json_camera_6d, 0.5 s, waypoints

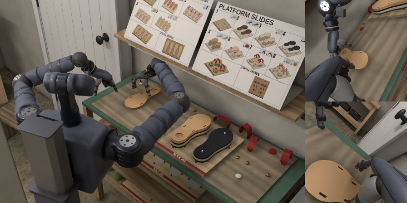R -58 -61 1994, 1 80 60, -74 -39 54, 94, tips 15 -7 125, 24 101 126, 7 101 125, -10 41 66, -21 39 60. L -234 -50 1881, 1 81 59, -96 19 -23, 63, tips 15 6 124, 15 -100 125, 6 -43 74, -10 -41 66, -22 -39 60. Base. Camera 1991, -1 -81 -59
{"right": {"position": [-0.058, -0.061, 1.994], "rotation": [-0.670, 0.449, -0.591, -0.742, -0.392, 0.544], "gripper": 0.094, "thumb": [0.015, -0.007, 0.125], "index": [0.024, 0.101, 0.126], "middle": [0.007, 0.101, 0.125], "ring": [-0.010, 0.041, 0.066], "little": [-0.021, 0.039, 0.060]}, "left": {"position": [-0.234, -0.050, 1.881], "rotation": [0.295, 0.562, -0.773, -0.955, 0.185, -0.230], "gripper": 0.063, "thumb": [0.015, 0.006, 0.124], "index": [0.015, -0.100, 0.125], "middle": [0.006, -0.043, 0.074], "ring": [-0.010, -0.041, 0.066], "little": [-0.022, -0.039, 0.060]}, "base": [0.000, 0.000, 0.000]}

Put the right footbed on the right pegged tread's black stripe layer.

{"right": {"position": [-0.061, -0.042, 2.001], "rotation": [-0.654, 0.457, -0.603, -0.757, -0.382, 0.531], "gripper": 0.094, "thumb": [0.015, -0.007, 0.125], "index": [0.024, 0.101, 0.126], "middle": [0.007, 0.101, 0.126], "ring": [-0.010, 0.041, 0.065], "little": [-0.021, 0.039, 0.060]}, "left": {"position": [-0.234, -0.050, 1.881], "rotation": [0.295, 0.562, -0.773, -0.955, 0.185, -0.230], "gripper": 0.063, "thumb": [0.015, 0.007, 0.124], "index": [0.015, -0.100, 0.126], "middle": [0.006, -0.044, 0.074], "ring": [-0.010, -0.041, 0.066], "little": [-0.021, -0.039, 0.060]}, "base": [0.000, 0.000, 0.000]}
